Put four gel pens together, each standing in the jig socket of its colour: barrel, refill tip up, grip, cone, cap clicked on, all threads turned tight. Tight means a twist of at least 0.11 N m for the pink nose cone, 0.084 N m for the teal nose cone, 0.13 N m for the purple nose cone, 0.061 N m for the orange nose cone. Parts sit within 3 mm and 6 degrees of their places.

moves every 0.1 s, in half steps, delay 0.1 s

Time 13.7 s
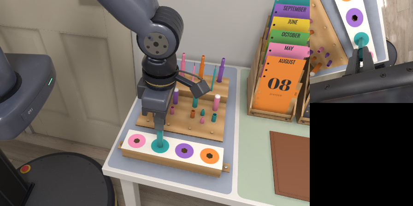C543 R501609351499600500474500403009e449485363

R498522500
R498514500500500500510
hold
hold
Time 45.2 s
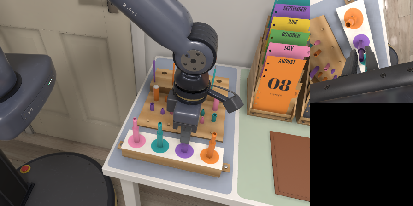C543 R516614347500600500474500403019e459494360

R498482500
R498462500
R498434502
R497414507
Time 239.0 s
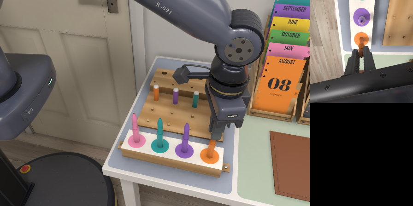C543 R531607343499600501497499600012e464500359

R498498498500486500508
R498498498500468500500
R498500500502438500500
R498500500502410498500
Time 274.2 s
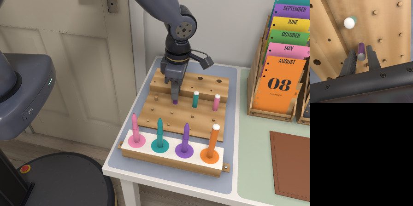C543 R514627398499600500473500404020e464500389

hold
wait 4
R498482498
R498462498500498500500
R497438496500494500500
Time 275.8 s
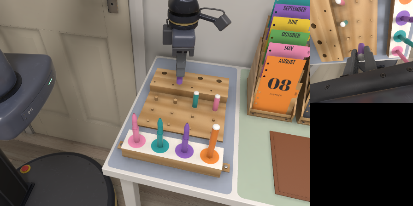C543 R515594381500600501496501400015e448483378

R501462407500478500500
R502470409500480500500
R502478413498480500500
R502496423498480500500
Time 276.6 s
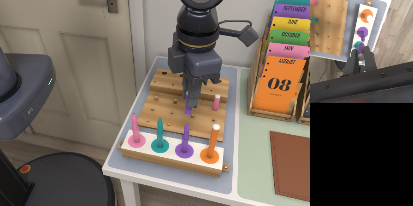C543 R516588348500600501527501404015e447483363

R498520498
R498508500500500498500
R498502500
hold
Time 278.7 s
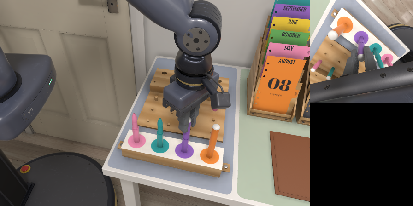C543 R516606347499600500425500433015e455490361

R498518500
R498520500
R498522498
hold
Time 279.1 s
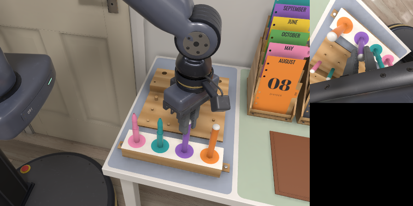C543 R516607347499600500425500434015e456491361

R496512501
R496500501
R496494501
R496488501
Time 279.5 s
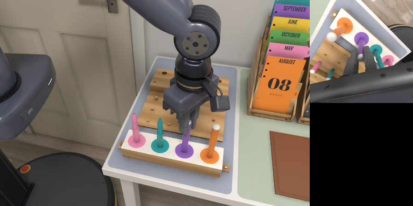C543 R516607347500600500425500434015e455491361

R498486500
R498490500
hold
hold
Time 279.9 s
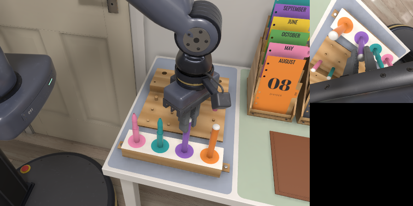C543 R516605347499600500425500433015e455490361

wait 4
R496502501
R496506501
R498508500
R498506500500500502510
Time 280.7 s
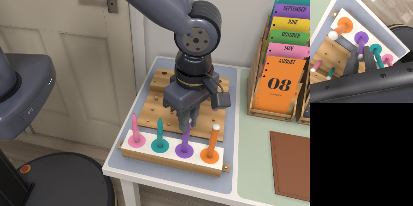C543 R516606347500600500425500433015e455490361

R498504500
hold
hold
R498498498
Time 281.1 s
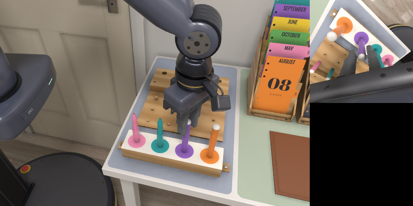C543 R516607347499600500425499433025e456491361

hold
hold
hold
R498480500
R498458500
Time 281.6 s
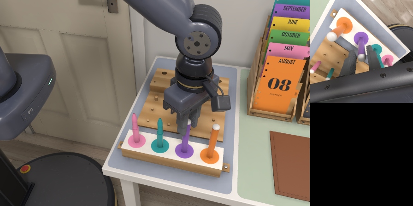C543 R516606347499600500425499433025e456491361

R499430504500494498500
R502414512500488500500
R508426539500482500500
R517456568500478500500
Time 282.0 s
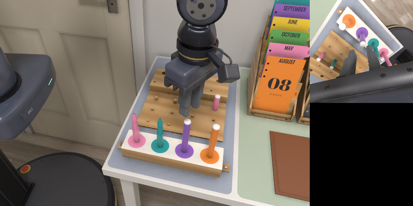C543 R517591349499600500430499429025e450485363

R522498586500476500500
R522534590500476500500
R524554589502476500500
R524560585502476500500
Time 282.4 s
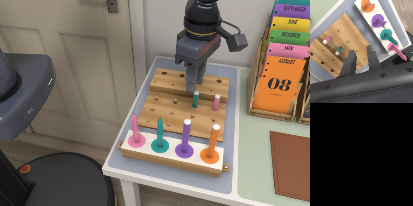C543 R522593368499600499444499417025e451485371

R521560584502476500500
R519558580500476500500
R517554570500476498500
R513548557502478498500
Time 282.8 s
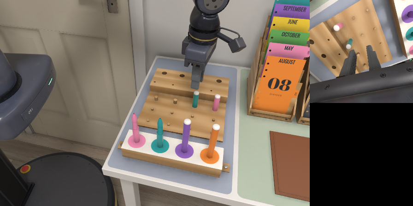C543 R526606386499600499460499408025e460494380

R509542541502480500500
R506536525502484500500
R502528514502490498500
R499520504
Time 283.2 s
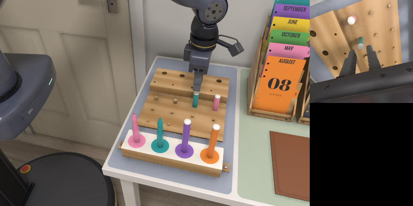C543 R529615394499600500473500404025e465501385

R498508498500500500500
hold
R498498498
hold
R498500498
R498512498
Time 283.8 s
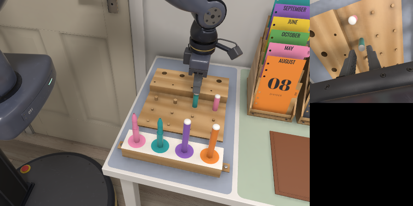C543 R529617394500600500473500404025e466502386

R498524498
R498534498
R498536498
R498528498
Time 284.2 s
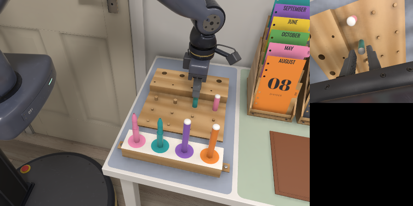C543 R529622394499600500473500404025e468505386

R498518498
hold
hold
R498498500500500500475
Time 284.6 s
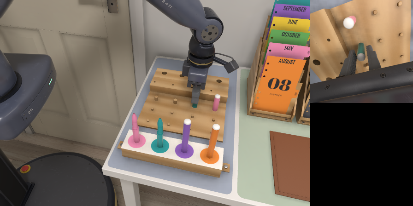C543 R528627394499600500473500404025e470508386

hold
hold
hold
hold
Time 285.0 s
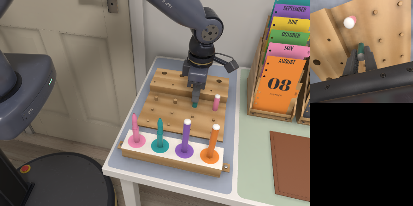C543 R528627394499600500473500404015e470508386

hold
R498482498
R498462498500498500500
R497436496500494500500
R493418491500488500500
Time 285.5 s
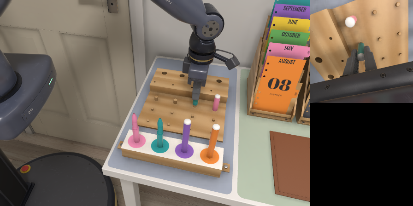C543 R529623394500600500474500404015e468505386

R486408478500482500500
R479410467500480500500
R468420452500480500500
R460430442500480500500
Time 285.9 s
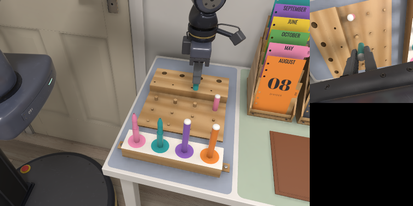C543 R526605390500600500486500401015e460494383

R455442432500480500500
R450452425500480502500
R447458421500480502500
R447462421500480500500
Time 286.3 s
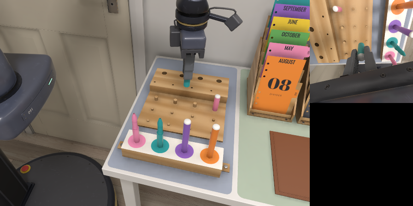C543 R517591376500600501501501400015e448483375

R449468423498480500500
R452478427498480500500
R457496436500480500500
R465514447500480500500
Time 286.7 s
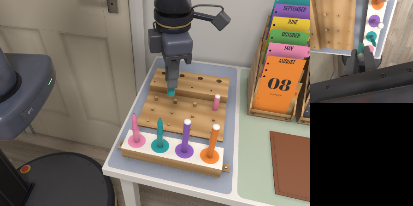C543 R506585359500600500517500401015e438477369

R479528467498484500500
R490534485498488500500
R495528495500492500500
R498518498
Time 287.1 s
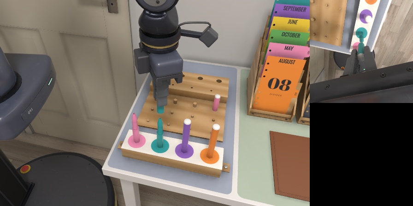C543 R501590351500600500529500404015e438477365

R498508500
hold
hold
R498508500
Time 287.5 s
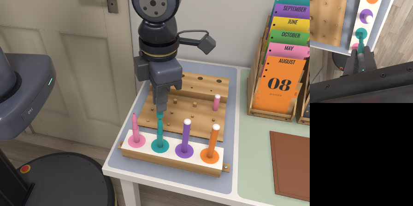C543 R501593351500600500530500405015e439478365

R498516500500502500500
R500520500500516500500
R500518500500536500500
R498514500500560500500
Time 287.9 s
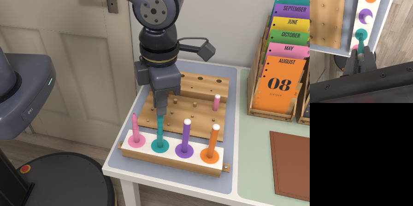C543 R501596351500600500521500402015e441479364

R498512500500580500500
R498510500500592500500
R498508500500590500500
R498510500500580500500
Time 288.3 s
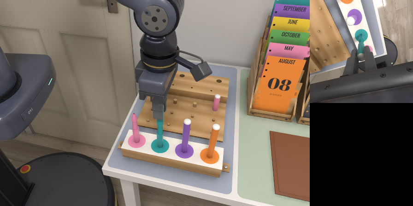C543 R501599351500600500462500408015e443480364

R498514500500568500500
R498518498500544500500
R500522498500522500500
R500524498500508498500
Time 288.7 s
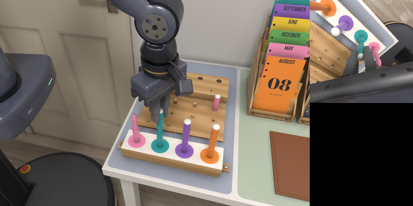C543 R501602351499600500427500432015e445481364

R498522500
R498520500
R498518500500500500500
R498518500
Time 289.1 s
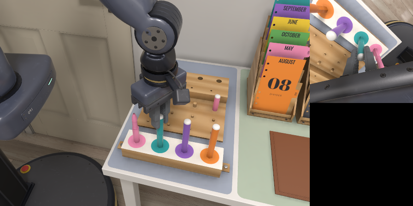C543 R501607351500600500425500433015e447483363

R498522500
R498524498
R498522500500500502500
R496512501
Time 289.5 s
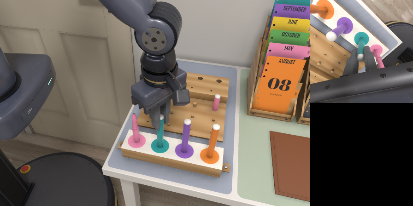C543 R501607351500600500425500434015e448484363

R496500501
R496492501
R498486500
R498486500
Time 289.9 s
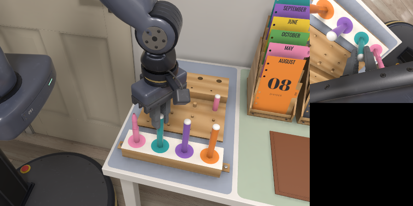C543 R501606351500600500425500434015e447483363

hold
R496496501
hold
hold
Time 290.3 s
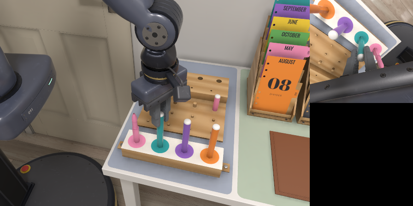C543 R501605351500600500425500434015e446483364

hold
R498504500
R498508500
R498510500
R498508500500500502510
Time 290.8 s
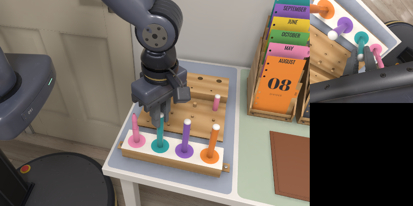C543 R501606351500600500425500434015e447483363

hold
hold
R498498498
hold
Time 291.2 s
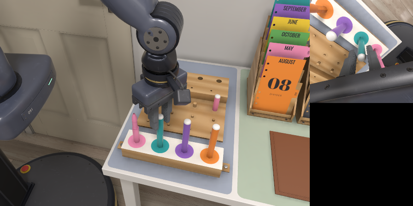C543 R501607351499600500425499434025e448484363

hold
hold
R498484500
R500464500
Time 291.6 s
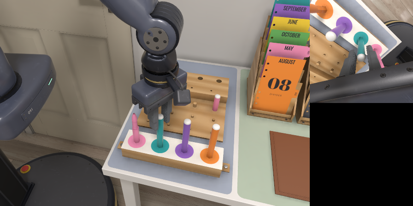C543 R501607351499600500425499434025e448484363

R500438500500496498500
R503418504500492500500
R517414518500486500500
R536424535500482500500
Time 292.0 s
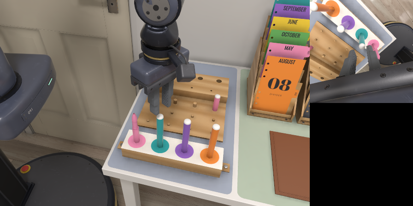C543 R502592352499600500428499431025e441479365

R555456550500482500500
R566490560502482500500
R571514566502482502500
R569528564500482500500
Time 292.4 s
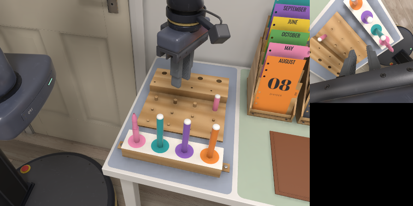C543 R513585362500600500437500422025e443479370

R569534562500482498500
R569534564502482498500
R567538562502482500500
R564544559500480500500
